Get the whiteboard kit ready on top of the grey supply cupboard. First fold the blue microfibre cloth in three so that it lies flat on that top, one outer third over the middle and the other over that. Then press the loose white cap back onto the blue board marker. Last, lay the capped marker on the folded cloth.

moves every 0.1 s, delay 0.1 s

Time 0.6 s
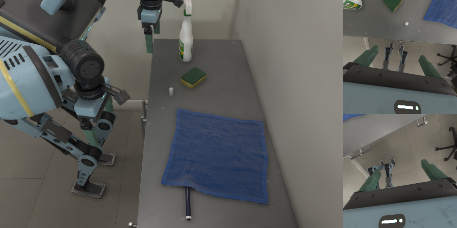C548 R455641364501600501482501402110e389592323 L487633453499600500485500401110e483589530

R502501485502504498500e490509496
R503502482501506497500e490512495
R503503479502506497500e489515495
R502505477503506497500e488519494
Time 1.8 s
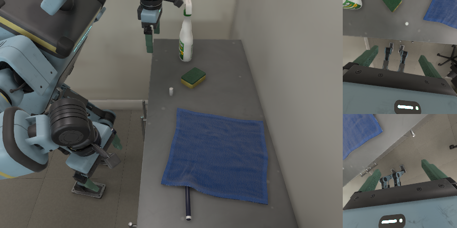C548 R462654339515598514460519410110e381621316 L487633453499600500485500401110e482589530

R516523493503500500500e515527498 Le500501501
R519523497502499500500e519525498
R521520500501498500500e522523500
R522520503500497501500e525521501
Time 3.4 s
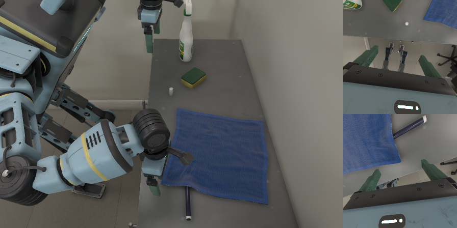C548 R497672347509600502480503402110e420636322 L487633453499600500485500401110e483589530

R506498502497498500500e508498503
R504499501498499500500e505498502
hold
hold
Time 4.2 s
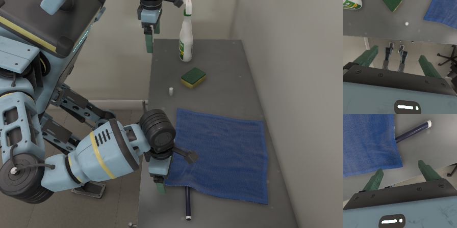C548 R498679348509600498482500402080e422637323 L487633453499600500485500401110e483589530

R500513500500500500460
R500504500500500500464
hold
hold
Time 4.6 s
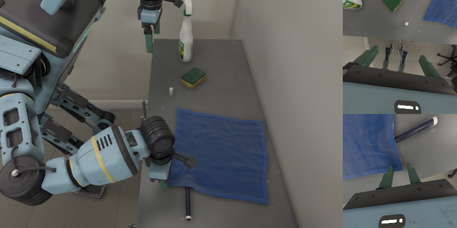C548 R498682348509600498482500402029e421639323 L487633453499600500485500401110e483589530

hold
R502502500
R503504501
R503504502
R504504501
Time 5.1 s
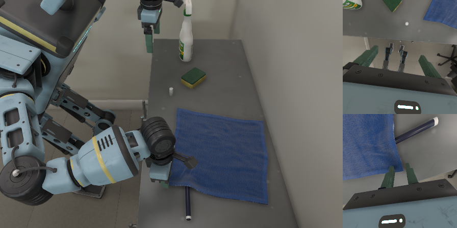C548 R499683348509600498482500402029e422639324 L487633453499600500485500401110e483589530

R503505501
R501505500
R500505500
R500505500
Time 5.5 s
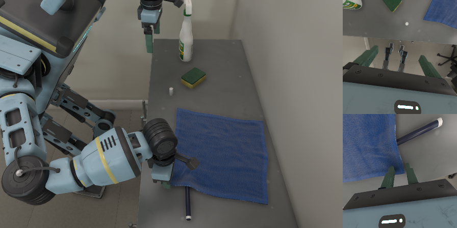C548 R500685348509600498482500402029e422640324 L487633453499600500485500401110e483589530

R500505500
R500505500
R500505500
R500505500
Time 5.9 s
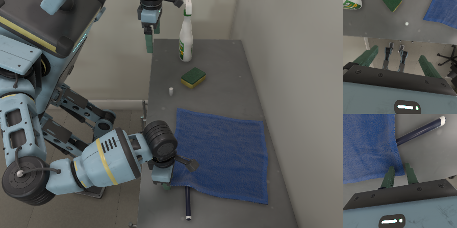C548 R500688348510600498482500402029e422641324 L487633453499600500485500401110e483589530

R500500500
hold
hold
hold
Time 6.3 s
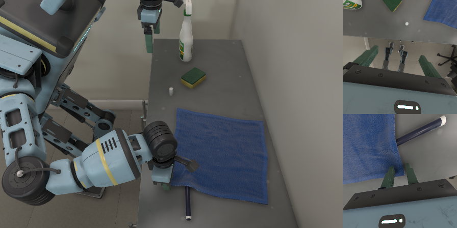C548 R500688348509600499482500402029e422641324 L487633453499600500485500401110e483589530

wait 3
R500501500
R500502500
hold
R500502500500500500497
hold
R500502499500500500497
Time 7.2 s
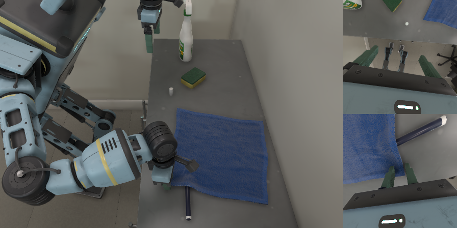C548 R500688348510600499482500402026e422641324 L487633453499600500485500401110e483589530

hold
R500502499500500500497
hold
R500502499499501501497
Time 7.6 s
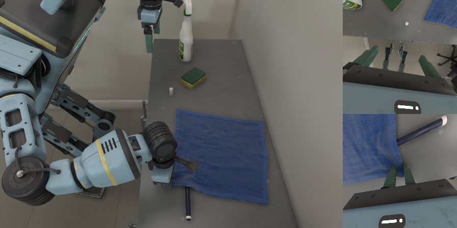C548 R500688348510599499482501402021e422641324 L487633453499600500485500401110e483589530

hold
R500502499500500500497
hold
R500502499500500500497
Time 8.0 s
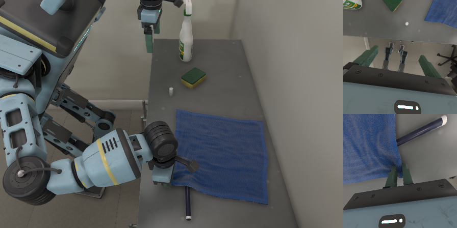C548 R500688348510600499482501402015e422641324 L487633453499600500485500401110e483589530

hold
R500502499499500500497
hold
R500502499500500500497
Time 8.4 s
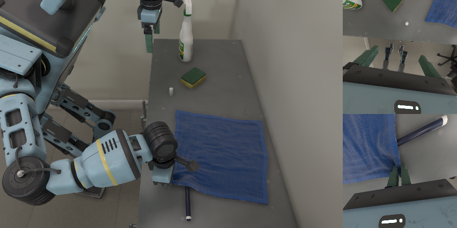C548 R500688348510600499482501402008e422641324 L487633453499600500485500401110e483589530

hold
hold
hold
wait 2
R507496504498500501500
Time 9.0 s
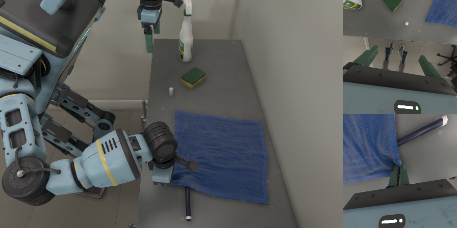C548 R500688348510600499482501402004e422641324 L487633453499600500485500401110e483589530

R515490510496500502500
R522485516495500501496
R524483518494500501500
R524486522493500502500
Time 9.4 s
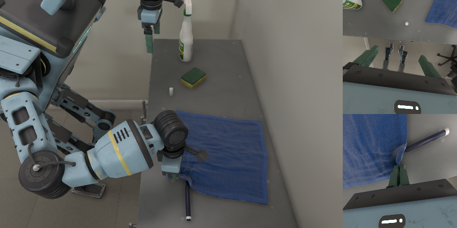C548 R508682354508599492482494402003e433640330 L487633453499600500485500401110e483589530

R524491525491500502508
R523495528490500502500
R520498530490500502508e533491528
R515501532489500502500e529485527
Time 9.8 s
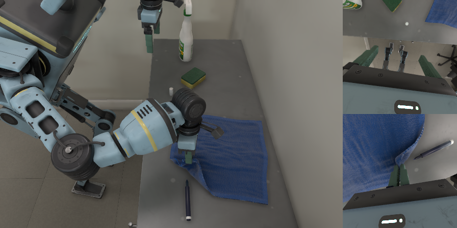C548 R518680366504598479483480404004e448637342 L487633453499600500485500401110e483589530

R509502532488500502500e525482526
R503503532489500502500e522481525
R498503531490500502500e519482524
R491501527492500502500e513484518
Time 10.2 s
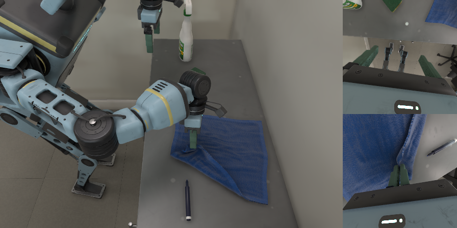C548 R520681380502593462483463409004e458629353 L487633453499600500485500401110e483589530

R485498521495500502500e506484509
R482491512498500501500e499483499
R481485504e495479494
R480488503e493480492
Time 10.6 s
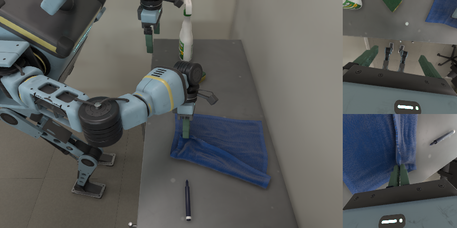C548 R512677386501590457484458411004e459621354 L487633453499600500485500401110e483589530

R481497505e495484495
R488509507e499492500
R498516509e505501507
R501520507e505507506
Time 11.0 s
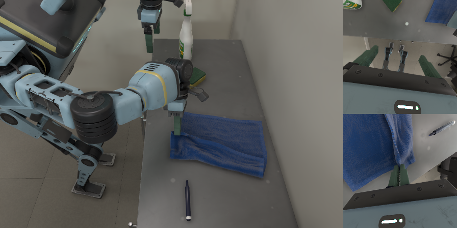C548 R507680389500591458484458411004e458617354 L487633453499600500485500401110e483589530

R501518503
R501511501
hold
R500500500
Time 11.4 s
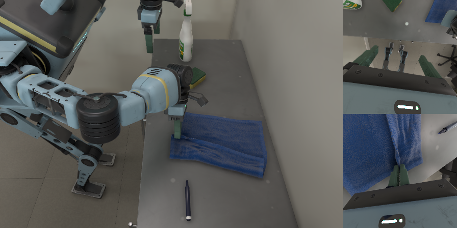C548 R507685390500591458484458411004e459620355 L487633453499600500485500401110e483589530

hold
R500498499
R499489495
R498481491
R494479492
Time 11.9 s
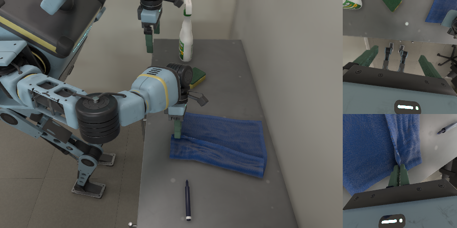C548 R507682388500591458484458411004e457618353 L487633453499600500485500401110e483589530

R491484495
R496499502
R502514508
R504521508
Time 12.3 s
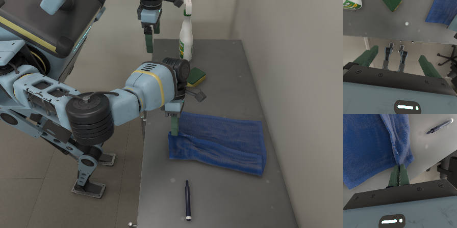C548 R505677387500591458484458411004e456616351 L486633453499600500485500401110e483589530

R505519504
R503511501
R501504501
hold
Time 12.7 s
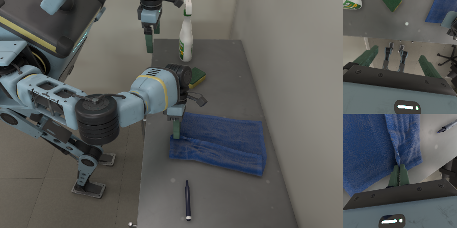C548 R507685389500591458484458411004e458620354 L487633453499600500485500401110e483589530

hold
R500500500500500500514
hold
hold
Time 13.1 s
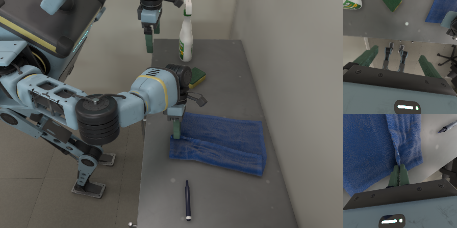C548 R507685389500591458484458411011e458620354 L487633453499600500485500401110e483589530

hold
R500498500
R501491504
R501483509
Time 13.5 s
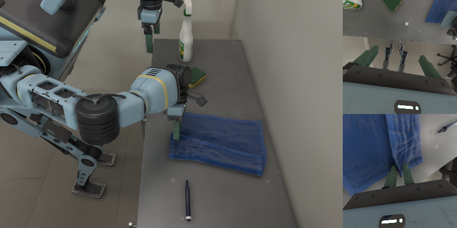C548 R507683390500591458484458411018e459619354 L487633453499600500485500401110e483589530

R502481511
R504482509500500500512
R511489501502501497500
R520496493505501494500
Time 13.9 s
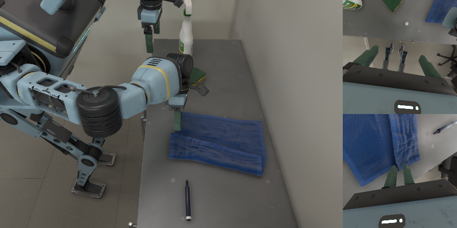C548 R509676393501591459483460410030e460616356 L487633453499600500485500401110e483589530

R532499487508501491500
R540499484509501489500
R544499483510500488500
R546498482511500487500
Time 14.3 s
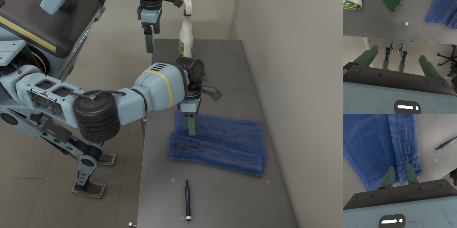C548 R525676387515595471477475406030e458618354 L487633453499600500485500401110e483589530

R546498482512501486500
R546498482511501486500
R546498482511501487500
R546498483511501487500
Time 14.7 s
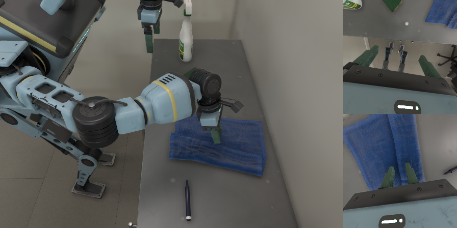C548 R543675381530594486473494404030e458621353 L487633453499600500485500401110e483589530

R542504484509500489500
R536511485506500492500
R526515489
R516515493501500498500
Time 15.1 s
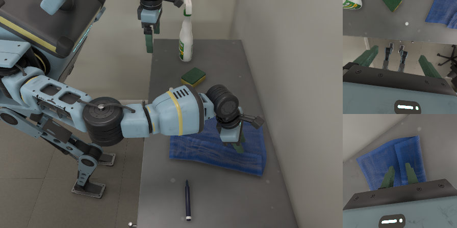C548 R561678374543590497472510405030e462628359 L487633453499600500485500401110e483589530

R508509497
hold
hold
hold
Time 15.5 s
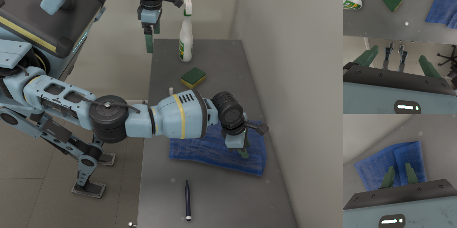C548 R563680373544590497472510405030e463629361 L487633453499600500485500401110e483589530

R500501500
R500502500
R500504500
R500505500
R500505501
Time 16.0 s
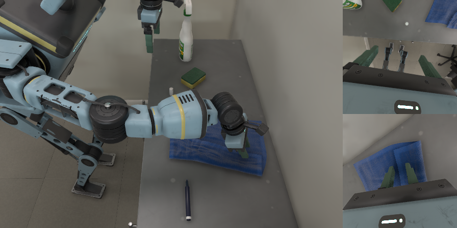C548 R563682373544590497472510405030e463630361 L487633453499600500485500401110e483589530

R500505501
R500506500
R500506500
R500505500
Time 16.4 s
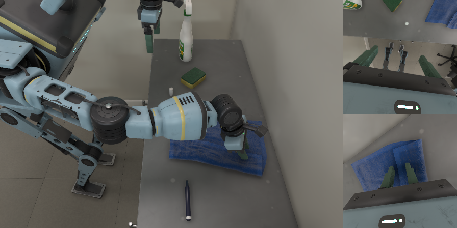C548 R563684373544590497472510405030e463631362 L487633453499600500485500401110e483589530

R500505500
R500505500
R500505500
R500500500
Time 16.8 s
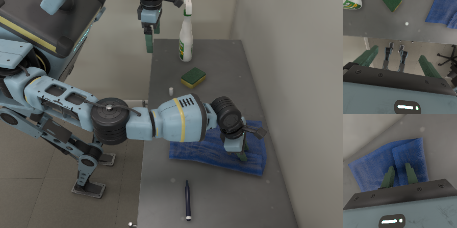C548 R563686373544590497472510405030e463632362 L487633453499600500485500401110e483589530

hold
hold
hold
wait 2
R500501500500500500497
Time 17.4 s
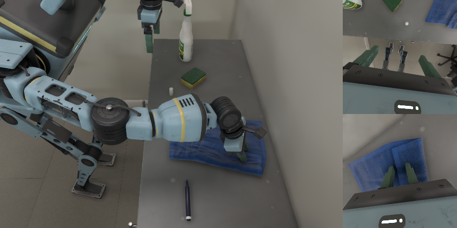C548 R563686373544590497472510405030e463632362 L487633453499600500485500401110e483589530

hold
R501500499
R501500499500500500497
hold
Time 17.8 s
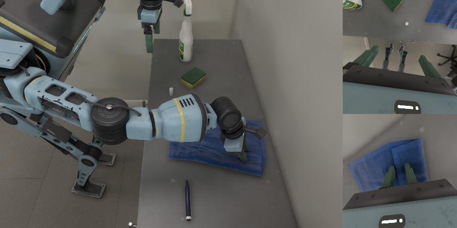C548 R563686373544590497472510405024e463632362 L487633453499600500485500401110e483589530

R500500500500500500497
hold
R500501500500500500497
hold
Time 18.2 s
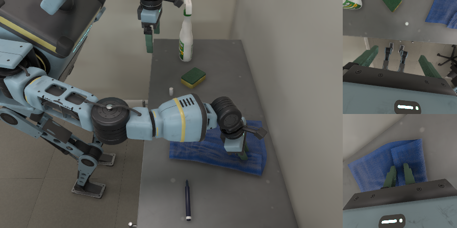C548 R563686373544590497472510405018e463632362 L487633453499600500485500401110e483589530

R500500500500500500497
hold
R500500500500500500497
hold
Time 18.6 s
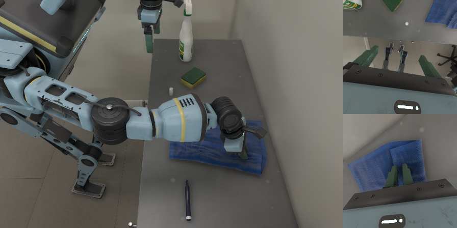C548 R563686373544590497472510405012e463632362 L487633453499600500485500401110e483589530

R500501500500500500497
hold
R501500500500500500497
hold
